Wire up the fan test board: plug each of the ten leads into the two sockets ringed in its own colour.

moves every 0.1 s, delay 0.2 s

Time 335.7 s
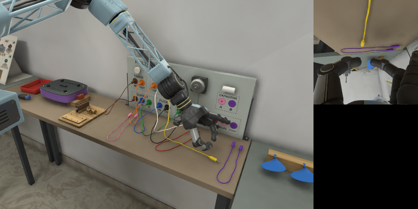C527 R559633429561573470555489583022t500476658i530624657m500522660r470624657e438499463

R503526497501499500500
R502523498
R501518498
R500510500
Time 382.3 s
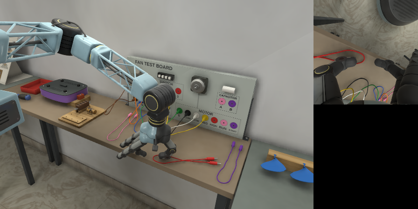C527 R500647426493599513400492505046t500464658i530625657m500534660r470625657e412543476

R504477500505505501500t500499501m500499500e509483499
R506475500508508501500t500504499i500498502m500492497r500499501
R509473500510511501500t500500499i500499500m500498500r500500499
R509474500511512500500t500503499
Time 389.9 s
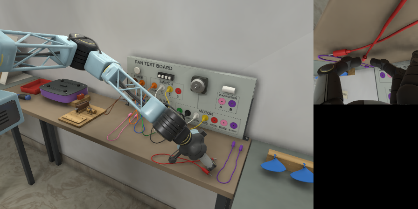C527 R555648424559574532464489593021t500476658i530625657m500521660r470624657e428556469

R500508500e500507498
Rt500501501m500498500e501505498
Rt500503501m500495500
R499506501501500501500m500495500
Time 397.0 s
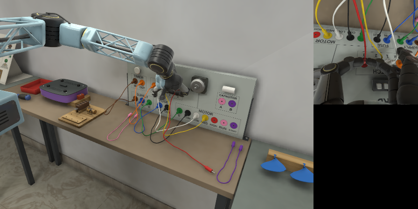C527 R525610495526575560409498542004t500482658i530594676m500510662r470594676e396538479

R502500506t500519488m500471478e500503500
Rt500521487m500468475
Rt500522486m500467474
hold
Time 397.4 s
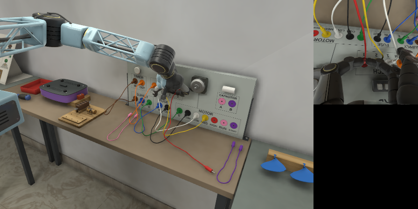C527 R526610496526575561409498542004t500482659i530595676m500510662r470595676e396538479

hold
hold
R500500502
R500501500500499500500t500516489i500507497m500475481r500508496
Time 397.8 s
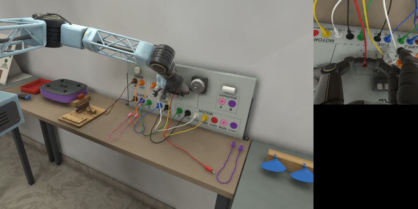C527 R526610496526575561409498542004t500483659i530595676m500510662r470595676e396539479

R500501499501499501500t500505495i500517491m500493492r500518490
R499502498501498502500t500497499i500526483m500507498r500522486
R498503496502497505500t500496499i500521485m500509498r500519486
R497505495503496507500t500496500i500513490m500509500r500514489
R498506497503496506500m500504500r500508494
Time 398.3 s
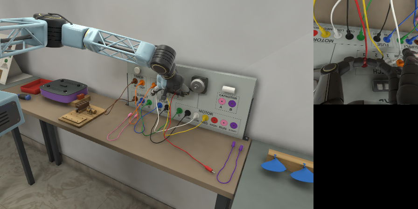C527 R525610496524575562409496540005t500482658i530612667m500511660r470611668e398539479

R499506499t500499500m500501500r500504497
R499503500
hold
Rt500502500m500499500
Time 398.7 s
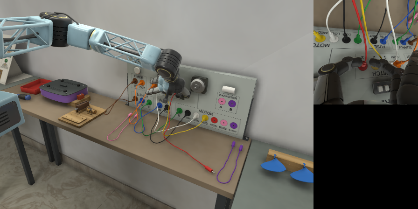C527 R524613495516575565407489536017t500479657i530624658m500519660r470625657e404538478

Rt500505500m500496500
R500500500
Rt500504500m500496500
Rt500503500m500495500
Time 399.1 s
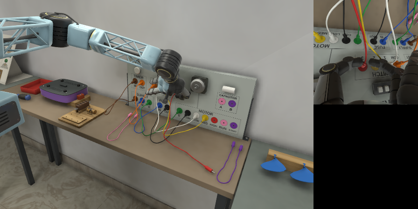C527 R524613494516575565407488536012t500481657i530624658m500517660r470625657e404538478

Rt500503500m500495500
Rt500501500m500495500
Rt500498500m500495500
Rm500495500
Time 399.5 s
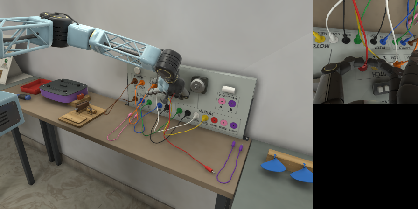C527 R524613494516575565407488536005t500485658i530624658m500513660r470625657e404538478

Rm500495500
Rt500502499m500497498
Rt500506498i500497502m500494496r500494505
Rt500507497i500492506m500493495r500493506
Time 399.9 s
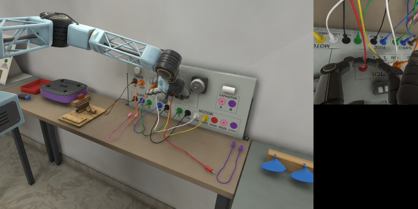C527 R524613494516575565407488536002t500482658i530624658m500508661r470625657e404538478

Ri500490508r500493506
R500500501i500493505r500492506
R501500502i500497502r500492506
R501500503i500499500r500492506
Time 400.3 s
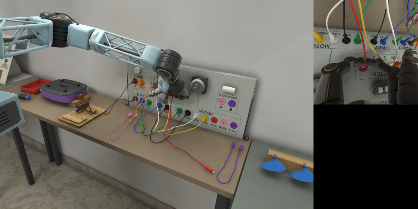C527 R524613494516575565407488536000t500484658i530610669m500508660r470616664e404538478

R502500504t500506497m500491495r500492505
R502500506t500507497i500503498m500490494r500492505
R503499508t500508496m500488493r500494504
R503499510t500509496m500487493r500494503
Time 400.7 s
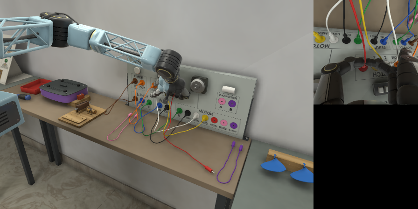C527 R525613495516575565407488536000t500485657i530604673m500508659r470607670e404538478

R503500511t500510496m500485492r500496502e499502500
R504500511t500510496i500503498e502504499
R504501512r500497501
R504501512
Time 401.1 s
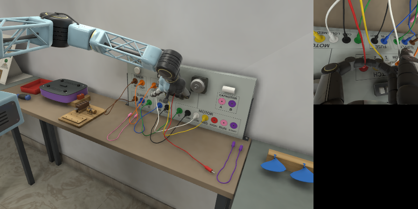C527 R525613496516575565408488537000t500486656i530605672m500508658r470601674e404538478

R502501510r500497501
Rr500496501
hold
hold
R502500508t500507497i500505497m500487493r500503499
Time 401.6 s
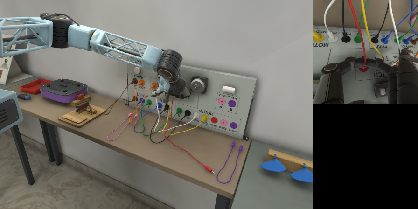C527 R526613497516574565408488537000t500486656i530605672m500508658r470595676e404539478

R501500507t500501500i500505496m500497498r500512494
R501499505t500493502i500511491m500509501r500519490
R500499503t500490503m500513503r500522486
R500499501t500490503i500514489m500514503r500518487
R498500499t500493502m500514503r500511491
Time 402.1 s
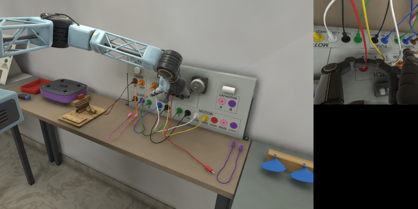C527 R526613497516574565408488536004t500483656i530613666m500511658r470610668e404538478

R496498497t500497500m500513503r500506495
R495496494t500499500m500511503
R495491490t500501500m500508502
R495487485499501500500m500501500
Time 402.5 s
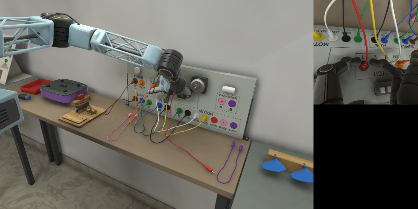C527 R526613496516574565407488536022t500476658i530624658m500521659r470624658e405538478

R494484478498502500500m500495499e496492501
R493482470497503501500m500494499e495494501
R494482461496507501500e494494501
R497484455496512501500e491490502
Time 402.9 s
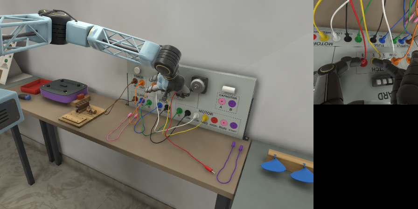C527 R523607489517575563408489537025t500476658i530624657m500525661r470625657e402535479

R501492457496516501500e490494502
R505497464498519500500m500499500e491496501
R508503470499520500500e491498501
R509507472499520500500e491502501
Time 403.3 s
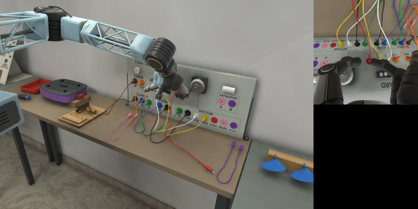C527 R522602473525578557415490551023t500476658i530624657m500522660r470625657e400532479

R510506474499520500500e491503501
R510507474499520499500
R510508475499520499500
R509510475499520499500
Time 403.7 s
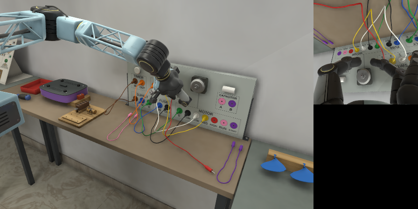C527 R526604461539579547432490573022t500477658i530624657m500522660r470625657e396532479

R510509476499520499500e493505502
R510510476500521499500e494505500
R511511478500521499500e496502500
R511512479500520499500e498500500
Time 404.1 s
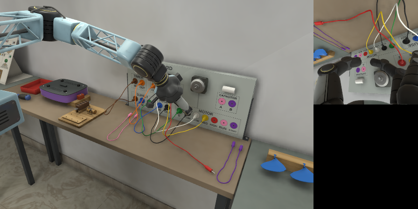C527 R531607450552578534455491589021t500477658i530624657m500522660r470625657e394533480

R511512479500520499500e499501500
R512513479500520499500e501502500
R512514480500520499500
R512514481499520499500
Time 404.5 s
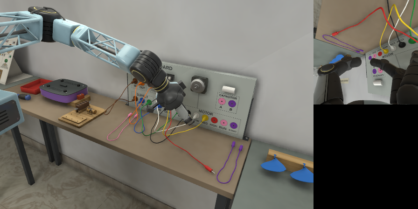C527 R535612441560578518482491598021t500477658i530624657m500522660r470625657e393533480

R512515482500520498500
R513516483500520498500e512493499
R513517482500521498500
R513517483500520499500e521482497
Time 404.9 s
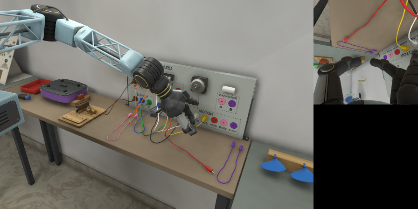C527 R541618432564577501510490599021t500477658i530624657m500522660r470625657e396532480

R513517482500520499500e527479495
R513517483499520499500
R512514486499517498500
R510511489500514498500e525486493
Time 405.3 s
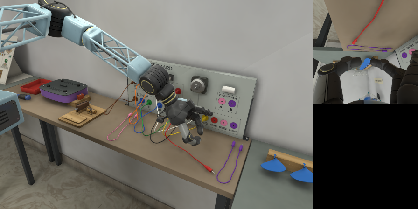C527 R546625424563576483537490592021t500477658i530624657m500522660r470625657e405526478

R508511489500513499500e512511498
R509511489500514499500e505533502
R509513488500514499500
R507508491500510499500
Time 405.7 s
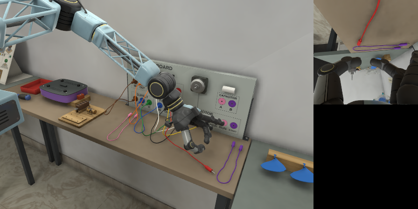C527 R550631418559574467558489580021t500477658i530624657m500522660r470625657e415525476

hold
hold
hold
hold
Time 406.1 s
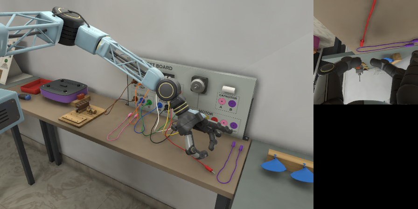C527 R553634415555573461567488573021t500477658i530624657m500522660r470625657e415534476

R500509499
R500519498
R501527497500501501500
R501528497
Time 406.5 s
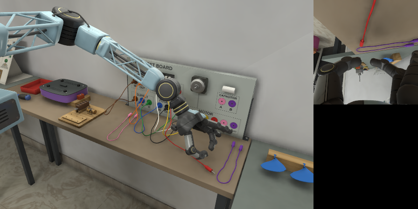C527 R553634415555573461567488573021t500477658i530624657m500522660r470625657e415534476

R500524498
R500518499
R500509500
hold
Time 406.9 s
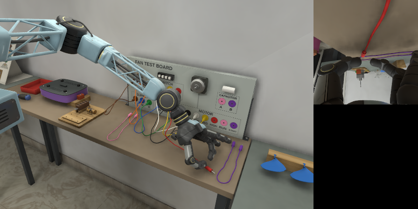C527 R553645414554574460568489572021t500477658i530624657m500522660r470625657e417542475

hold
hold
R500504500
R500508500
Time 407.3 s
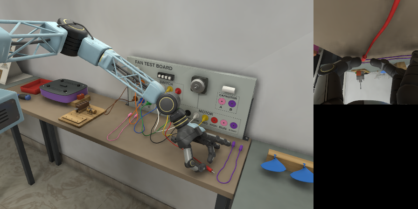C527 R553648414555574460568489573021t500477658i530624657m500522660r470625657e417544475

R499510500
R499508500
R499507501
Rt500502501m500496500
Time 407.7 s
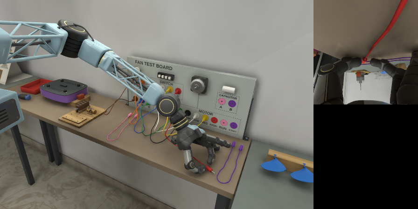C527 R553650413555574460568489573021t500477657i530624657m500522660r470625657e418546474

Rt500502502m500495500
Rt500502502m500495500
Rt500502502m500495500
Rt500502502m500495500
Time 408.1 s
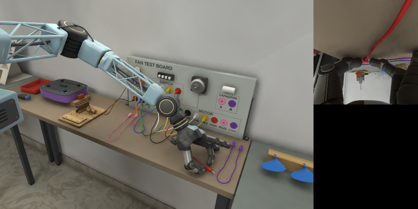C527 R553650413554574460568489573016t500479656i530625656m500519660r470625657e418546474

Rt500502502m500495500
Rt500503501m500495500
Rt500503501m500495500
Rt500502499i500498501m500494496r500499501
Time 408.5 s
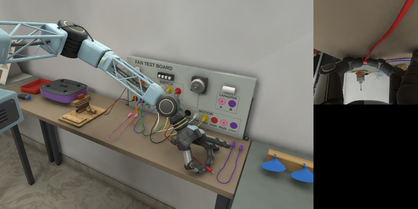C527 R552650413554574460568489573008t500481657i530625656m500513660r470625657e418546474

Rt500509495i500494505m500483488r500495504
Rt500515491i500493506m500474480r500493506
Rt500518490i500493506m500472479r500493506
R500503501t500519489i500492506m500470478r500492506
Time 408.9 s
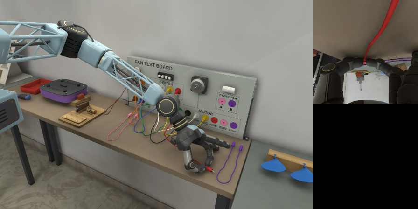C527 R553650414554574460568489573005t500482656i530624657m500511660r470623658e418546474

R500498501r500492506
R500492500i500492506r500492506
R500484499t500519488i500492506r500492505e499488502
R501480499t500518489i500492506m500472479r500492505
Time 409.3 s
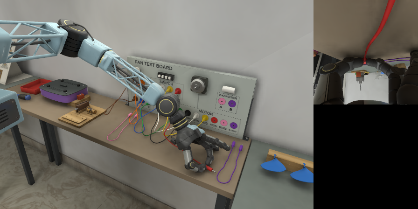C527 R553650414555574461568488573005t500482657i530621660m500510660r470614666e418545474

R501481500t500515491i500492505m500476483r500492505
R500486499t500512493i500492505m500481487r500492505
Rt500509495i500492505m500485491
Ri500492505r500498501
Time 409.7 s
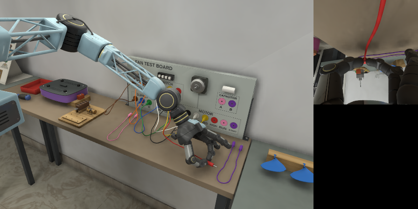C527 R553642414554574461568489573005t500482658i530609668m500510661r470603673e417538475

R501500500i500492504r500501499
Ri500491504
hold
Ri500496502r500499500
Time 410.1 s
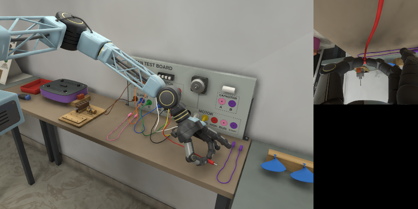C527 R553641414554574460568489573005t500482658i530601673m500510661r470599675e417538475

R501497502501496500500
R501494503501492500500r500498501
R501492503501490499500t500510494m500484490r500497501e511464497
R500493502501490499500t500512492m500481487e503481499
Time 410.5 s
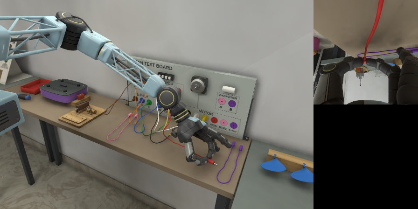C527 R553641414555574462566489574005t500482658i530594676m500510661r470599675e418536475

R501493502501490499500t500512493m500481488r500497501
R501493502501490500500t500509495i500499501m500485491r500497501e491510503
R502493503501489500500r500498501
R502491504501486500500t500510494
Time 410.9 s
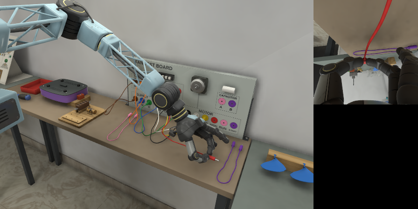C527 R554638415561574471555487582005t500482658i530594676m500510661r470595676e420528475

R503488505502483499500i500501500
R503488507502481499500t500511493m500483489r500501500
R503489508502480499500t500513492i500501499m500480486e490540498
R503491510503480499500t500515491m500477484e496536496
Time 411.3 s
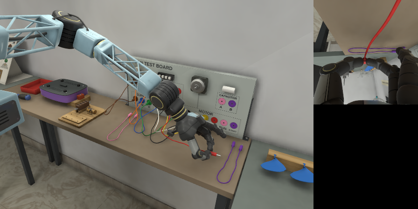C527 R555634417565574484539485591005t500482658i530594677m500510661r470594677e413539476

R503493510503480499500t500517489m500474481e503531494
R503496511503480500500t500519488m500471479e510524493
R503498511503480500500t500520487m500470477e514520492
R503499513503480500500e516517492
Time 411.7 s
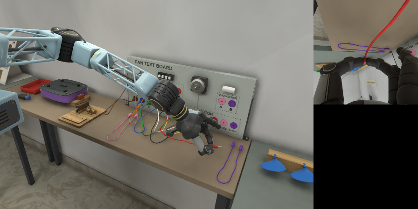C527 R556630422567574505512482598005t500482658i530594676m500510661r470595677e411553475

R503500514503480501500e519515491
R502502515503480501500
R503503516504481501500
R503505516504481502500
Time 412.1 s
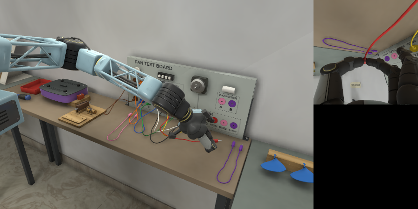C527 R557629428563573526485479597004t500483658i530595676m500511661r470595677e417560472

R503506517503480502500e525510488
R503507517503480502500e525511487
R502507518503480502500e526509486
R502507519503480503500e526507486
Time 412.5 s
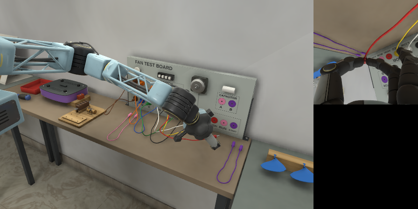C527 R558630435552573545460475588004t500483658i530595676m500511661r470595677e426563468

R503507518502480503500e526508485
R503507519502481503500
R504506520502481503500
R504507522502481503500t500519487i500499500m500471478
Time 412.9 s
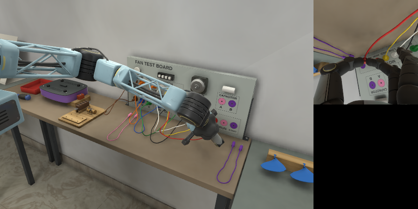C527 R558633444536572559438471573004t500483658i530595676m500511661r470595677e436567462

R506506523502481503500t500518487
R509505526502484502500t500517488i500499501m500474481r500499500e523504484
R512504529501488502500t500515490m500476484e519501487
R513502529501493501500t500517488m500474481e514499491
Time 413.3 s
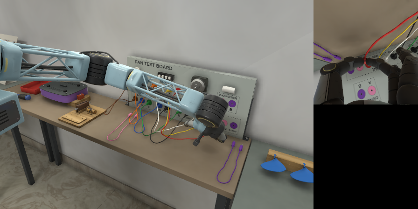C527 R560635453515572568422467553004t500483658i530594676m500511661r470595677e446569456

R514500526t500518487m500471478
R509500516500500500500t500519486i500501500m500470477
hold
Rm500471478
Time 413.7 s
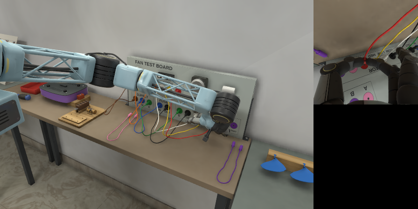C527 R565636464506571570417465542004t500483658i530593677m500511661r470594677e452568452

Rt500516489i500498500m500475483r500498501
R500500500t500512492i500496501m500480487r500494502
Rt500509494i500496501m500485491r500495502
Ri500499500r500499500
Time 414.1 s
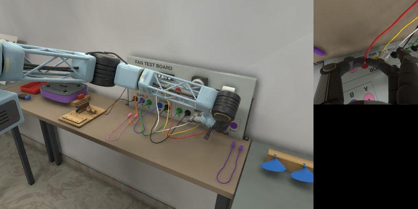C527 R566636466506571570417465543004t500483658i530594677m500511661r470593677e452568452

Ri500501500r500503499
hold
Ri500503499r500503499
R500500501
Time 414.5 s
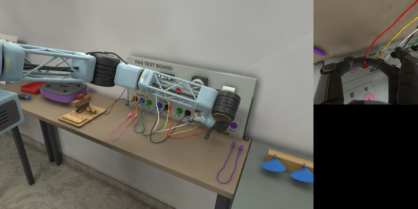C527 R566636466506571570417465543004t500483658i530592677m500511661r470592678e452568452

R501499504500502499500
R501499506499502499500
R502499507499502499500
R503500506
R503500506r500502499
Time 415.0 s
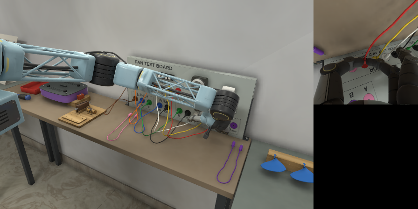C527 R566636468508572569417466545004t500483658i530594677m500511661r470593677e451567453

R502500505
R502499503500499500500
R502499502501497499500
R502500501502495499500
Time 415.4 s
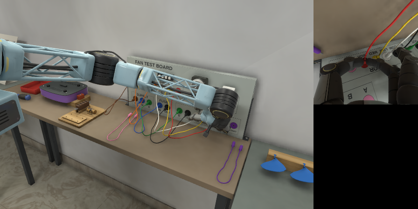C527 R567636470509572569417466545004t500483658i530594677m500511661r470594677e451567453

R501500501502495499500
R501500502
Rt500511494m500481488
R500499502500499500500t500513493m500478486
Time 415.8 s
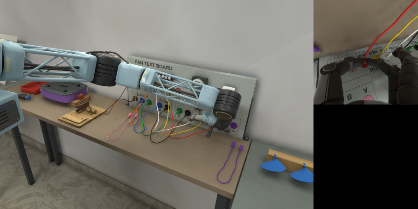C527 R568636470505571571415466540005t500483658i530594677m500511661r470595676e454567452

Rt500511494m500481488r500499500
Rt500513493m500478486
Rt500516491m500475483
Rm500474481r500501500
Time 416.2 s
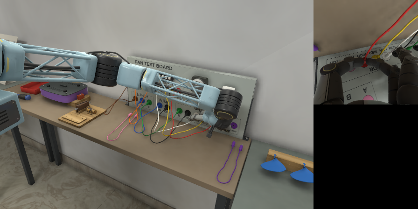C527 R568636471504570571414466539004t500482658i530594677m500510662r470594676e454567451

Rt500519488m500470477
R499500502t500521487m500468474
hold
R499500503
hold
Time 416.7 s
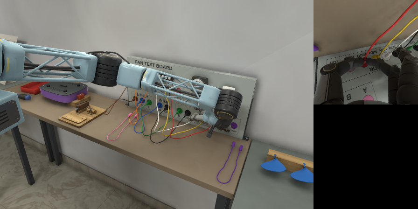C527 R568636471505570571414466539004t500483658i530594677m500510662r470595676e454567451

R500499504
R500499505
hold
hold
